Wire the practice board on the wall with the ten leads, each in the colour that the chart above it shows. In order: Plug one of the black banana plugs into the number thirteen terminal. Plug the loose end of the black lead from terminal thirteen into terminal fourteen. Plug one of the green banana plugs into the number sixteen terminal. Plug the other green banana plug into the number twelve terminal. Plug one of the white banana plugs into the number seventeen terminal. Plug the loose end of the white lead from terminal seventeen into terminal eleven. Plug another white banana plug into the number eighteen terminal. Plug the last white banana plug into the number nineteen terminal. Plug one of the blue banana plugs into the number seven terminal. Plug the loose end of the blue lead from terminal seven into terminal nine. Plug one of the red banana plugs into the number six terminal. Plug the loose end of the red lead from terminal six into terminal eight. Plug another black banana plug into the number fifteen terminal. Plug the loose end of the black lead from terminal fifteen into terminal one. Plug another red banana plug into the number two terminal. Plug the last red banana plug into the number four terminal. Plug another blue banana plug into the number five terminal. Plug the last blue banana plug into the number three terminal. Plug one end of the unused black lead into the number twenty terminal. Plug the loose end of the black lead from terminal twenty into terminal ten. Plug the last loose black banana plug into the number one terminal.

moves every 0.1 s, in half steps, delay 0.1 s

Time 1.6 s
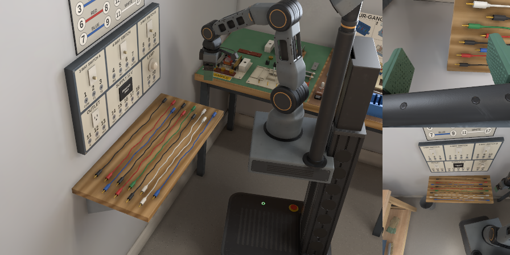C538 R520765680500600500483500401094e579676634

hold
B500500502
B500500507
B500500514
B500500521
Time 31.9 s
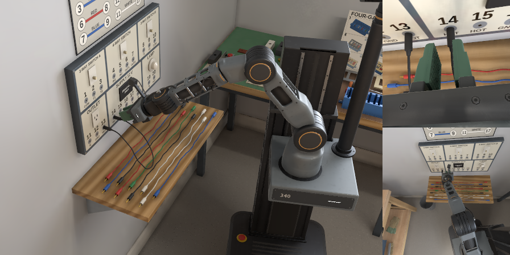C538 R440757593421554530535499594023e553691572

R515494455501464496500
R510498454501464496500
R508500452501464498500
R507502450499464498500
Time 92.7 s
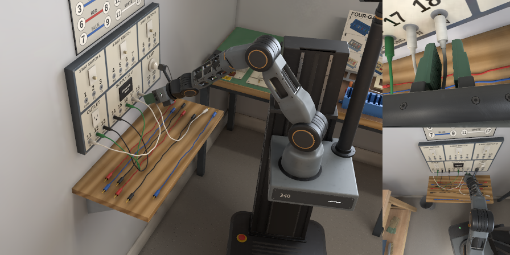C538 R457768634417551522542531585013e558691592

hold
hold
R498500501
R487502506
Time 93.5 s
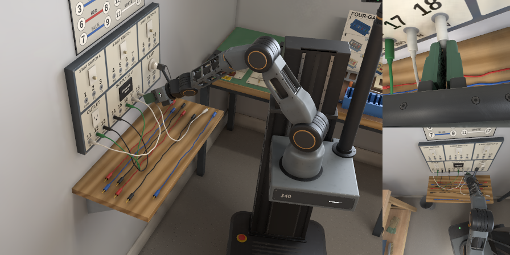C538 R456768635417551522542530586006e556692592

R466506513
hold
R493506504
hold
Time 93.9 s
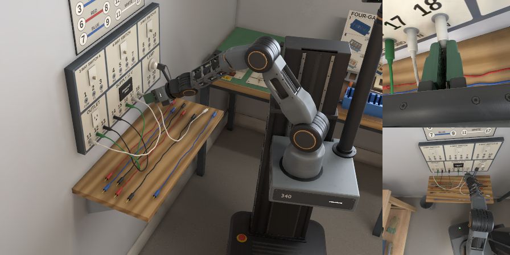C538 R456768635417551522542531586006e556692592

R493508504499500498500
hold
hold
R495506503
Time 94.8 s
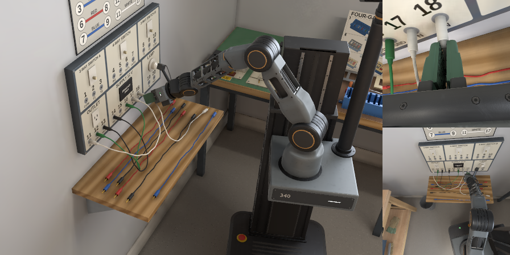C538 R456768635417551522542530586006e557692592

hold
hold
hold
R515490494
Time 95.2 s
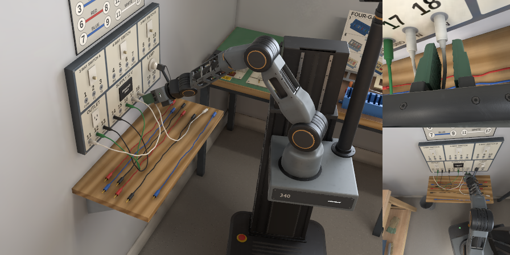C538 R456769635417552523543530585018e557692592

R539476483500498500506
R555470487497506497500
R558476501491518488508
R553486513489526482500
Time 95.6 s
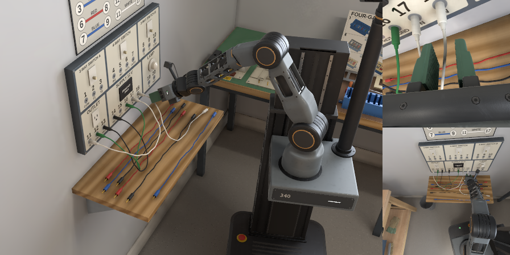C538 R465764632419554525546531583028e563687589

R551490521490530484500
R549494528490532486500
R548496531492534486500
R546496531492534486500
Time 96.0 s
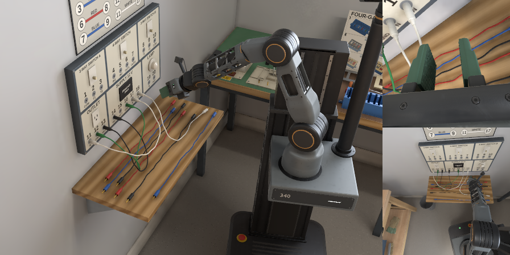C538 R476762638433565537567531568032e570682586

R544494532494534487500
R544496534497534488500
R544496532497534490500
R544496532497534490500
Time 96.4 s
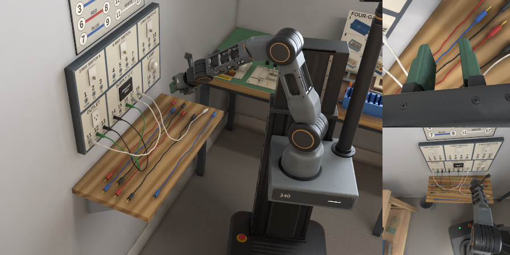C538 R486761644451572549585526546032e573681585

R542496532499534490500
R541496530500536492500
R541496530500536494500
R541496530502534493500
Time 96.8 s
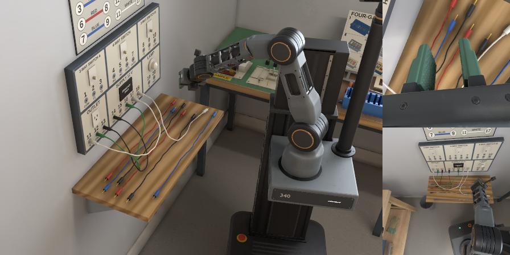C538 R496760651470575559595521522032e574680585

R543498528504534493500
R543500528504536493500
R541504528504536491500
R538512527506534490500
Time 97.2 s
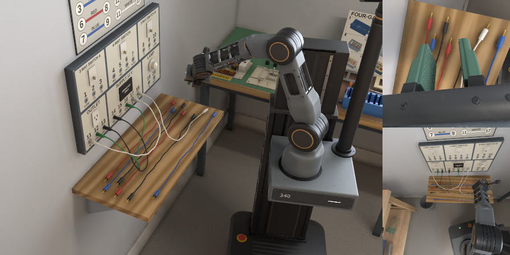C538 R505760658490574566599516496032e573681586

R537520523506532490500
R534528520507532488500
R529534517508532485500
R522540511508532485500
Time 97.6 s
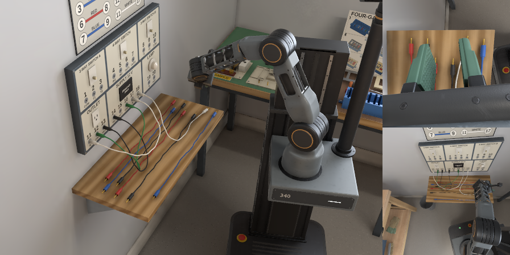C538 R513765663514571569596509472032e568684589

R517542508510530485500
R512546505514528484500
R509548502516528483500
R506554500515522486500
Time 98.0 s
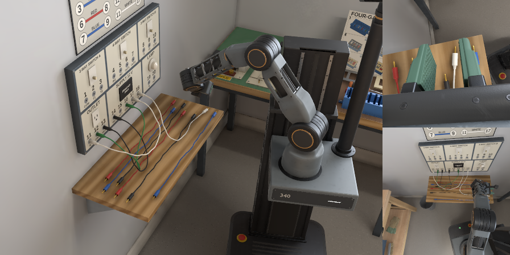C538 R516774664538562569587501451032e558692594

R504566499512516491500
R502566499509508494500
R500558500
R502538499500500500500
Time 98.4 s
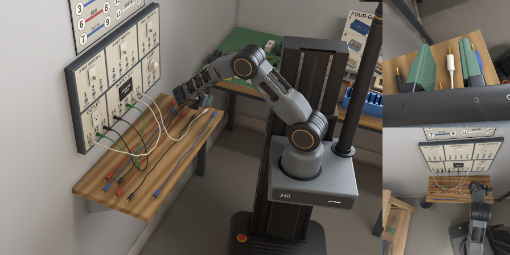C538 R517788664549553569582500443032e548703599

R500516500
hold
hold
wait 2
R501518502500504500500
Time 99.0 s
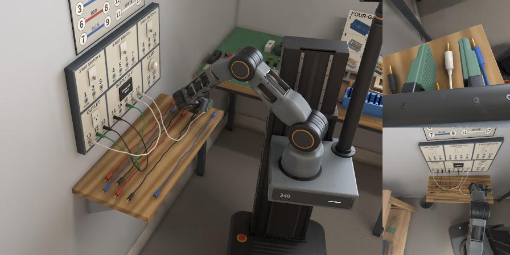C538 R517791664549553569582500443032e546706600

R499536504500508500500
R499538504
R500530500
R499522498
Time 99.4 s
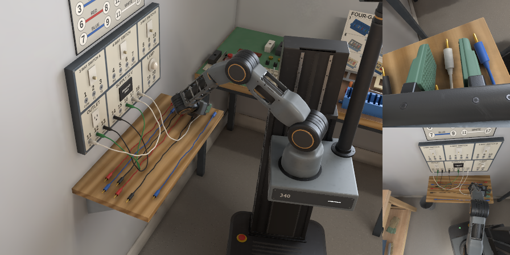C538 R517797665551553568580500440032e543711601

R500514500
R500506500
hold
hold
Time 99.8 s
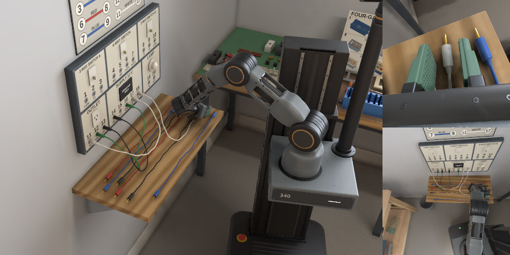C538 R517800665551553568580500440032e542713602

R500506500500500500468
hold
hold
hold
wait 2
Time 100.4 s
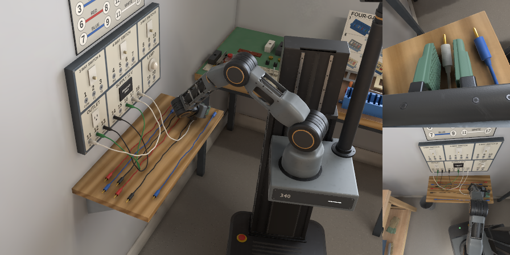C538 R517800664551553568580500440015e542713602

hold
R501506502
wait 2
R501478502
R501452502496498501500
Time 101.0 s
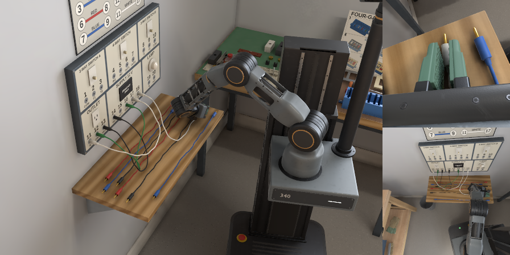C538 R517800664551553568580500440011e542713602

R497442497490492503500
R496450493484484502500
R494458491480478503500
R492464492479474506500
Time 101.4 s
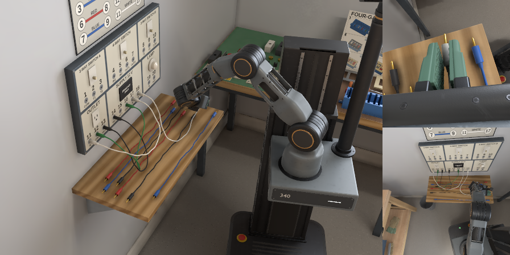C538 R516788664544560567585496447011e548704599

R491464490479472506500
R491464488481470505500
R491464488483470507500
R489464490486470508500
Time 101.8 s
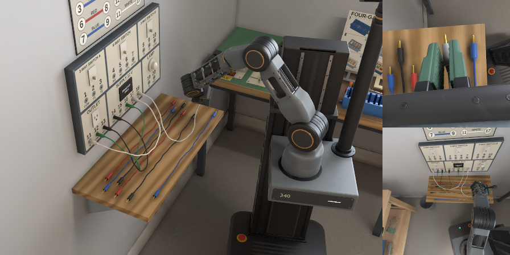C538 R514780661527571565595494468011e556694595

R489464490488468508500
R491462490489468507500
R489462489491468506500
R487462489494466508500
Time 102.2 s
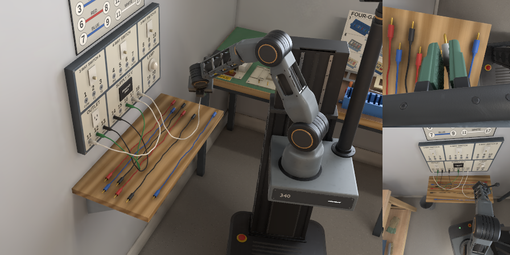C538 R512772659507578562600497492011e566686591

R484464488496466509500
R480466489498466509500
R477468490500466508500
R474470488502466508500
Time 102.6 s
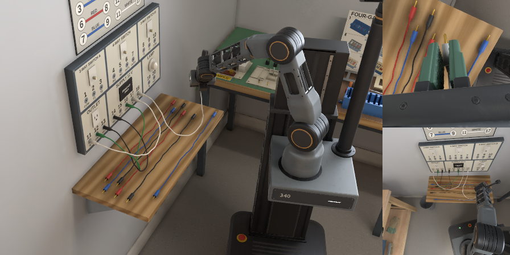C538 R508764657486579560598503519011e574681587

R470472487504466507500
R464478489506466507500
R461488492508466506500
R459492493508466506500
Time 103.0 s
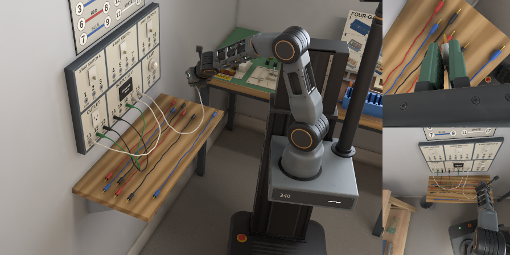C538 R501759654467576556590506543011e578679585

R459498493507466504500
R457500493509466504500
R457502495512466505500
R455502495512468507500
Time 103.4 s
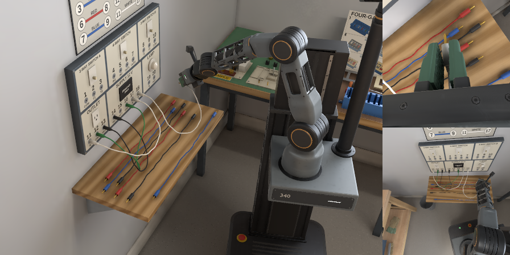C538 R491759653451571551575505566011e576680586

R456504497514468507500
R456504497516468506500
R457504501516470506500
R456504506519472507500
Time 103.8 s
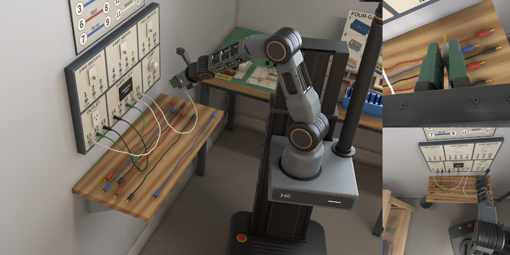C538 R481759652436563545557499582011e572682589

R455506508521476507500
R453506511519482507500
R453510511512488505500
R458512511
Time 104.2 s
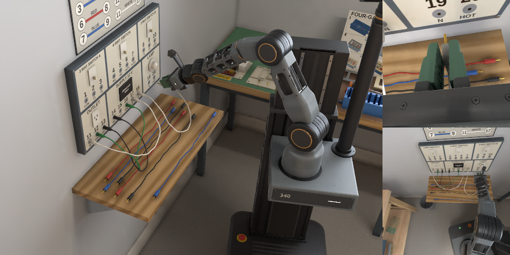C538 R471761654427554541543490590011e566686593

R473506507
hold
hold
hold
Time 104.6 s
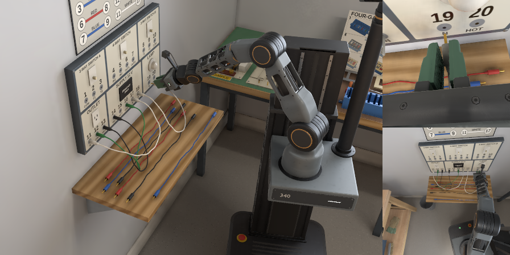C538 R466762656426553541542490590011e562690595

hold
hold
hold
hold
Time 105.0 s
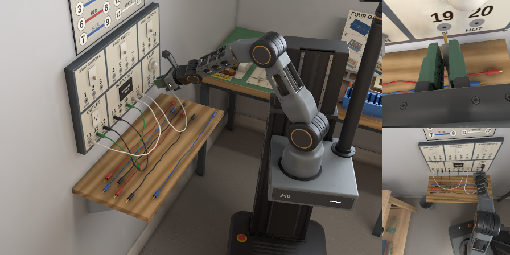C538 R466762656426553541542490590011e562690595

hold
R496498501
R492498502
R490500503
R491500505
